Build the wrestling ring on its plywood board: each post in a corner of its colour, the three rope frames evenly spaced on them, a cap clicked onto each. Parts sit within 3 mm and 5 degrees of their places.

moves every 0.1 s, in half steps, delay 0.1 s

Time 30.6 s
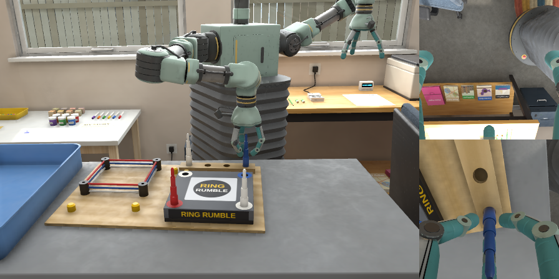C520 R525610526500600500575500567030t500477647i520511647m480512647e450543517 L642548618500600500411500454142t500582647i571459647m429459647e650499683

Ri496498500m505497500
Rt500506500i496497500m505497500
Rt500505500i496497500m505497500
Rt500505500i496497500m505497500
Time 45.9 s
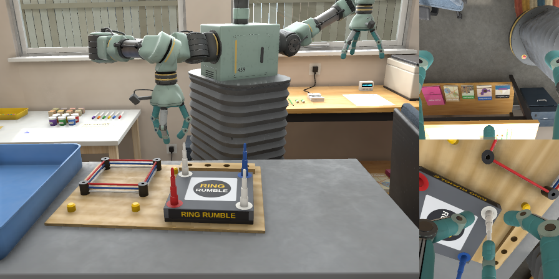C520 R467586497499600500511500599043t500470646i526515647m474515647e410532542 L642549618500600500411500454142t500582647i571459647m429459647e650499683

R482504491500456500500
R482504491500456500500
R482504491500456500500
R479504493500456500500
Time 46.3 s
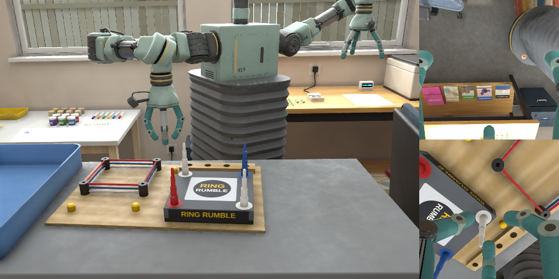C520 R464586496500600500484500599043t500470646i526515647m474515647e409533543 L642549618500600500411500454142t500582647i571459647m429459647e650499683

R479504493500456500500
R481504493500456500500
R482504491500456500500
R482504491500454500500
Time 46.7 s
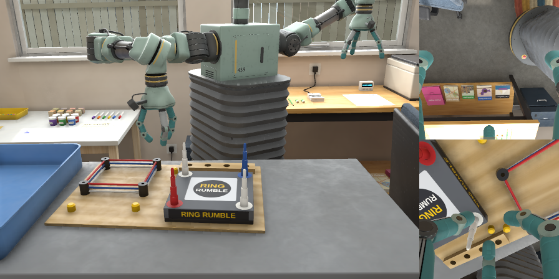C520 R461587495500600500457500590043t500470646i526515647m474515647e408533544 L642548618500600500411500454142t500582647i571459647m429459647e650499683

R482504491501454498500
R482504491501456498500
R482504491500456500500
R482504491500456500500
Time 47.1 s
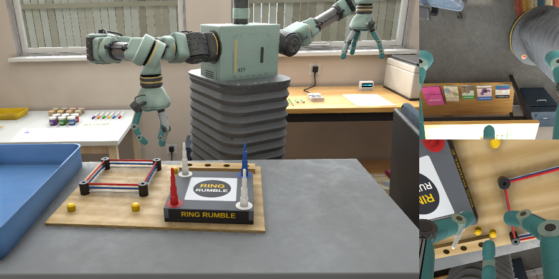C520 R458587494500600500433500575043t500470646i526515647m474515647e408533545 L642549618500600500411500454142t500582647i571459647m429459647e650499683

R482504491500456500500
R482504491500456500500
R482506491500456500500
R481506493500456500500
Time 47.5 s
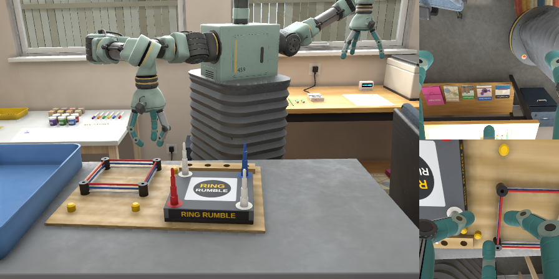C520 R455587492500600500415500553043t500470646i526515647m474515647e407534545 L642549618500600500411500454142t500582647i571459647m429459647e650499683

R481506493501456498500
R484508492501454498500
R486510493500454500500
R487510493500456500500
